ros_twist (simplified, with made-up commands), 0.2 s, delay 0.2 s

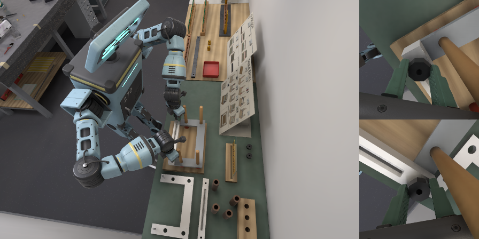R 434 -285 141, 0 0 -100, 86 -51 0, 31. L 380 -42 141, 0 0 -100, 86 -51 0, 31. Base. Camera 678 -568 1084, -25 46 -85, 94 34 -9

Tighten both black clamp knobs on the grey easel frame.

right_twist: {linear: {x: 0.000, y: 0.000, z: 0.000}, angular: {x: 0.00, y: 0.00, z: -0.50}}
right_gripper: {position: 0.000}
left_twist: {linear: {x: 0.000, y: 0.000, z: 0.000}, angular: {x: 0.00, y: 0.00, z: -0.50}}
left_gripper: {position: 0.000}
cmd_vel: {linear: {x: 0.000, y: 0.000}, angular: {z: 0.00}}
